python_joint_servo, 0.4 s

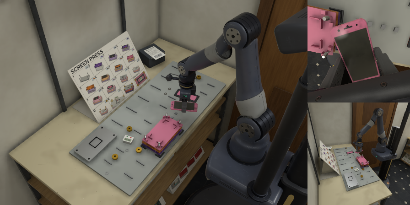R joints 9 27 109 3 45 -39, 401 -48 119, -2 3 -100, 48 -88 -4, 58. Torso joints 556. Base. Camera -94 852 1153, 42 -57 -71, -80 -60 -1
arm.servo_j([0.162, 0.477, 1.909, 0.044, 0.780, -0.689])
arm.gripper.move(0.058)
torso.move(0.556)
base.move(0.000, 0.000, 0.000)

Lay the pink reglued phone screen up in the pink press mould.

arm.servo_j([-0.072, 0.432, 1.897, 0.008, 0.813, -0.956])
arm.gripper.move(0.049)
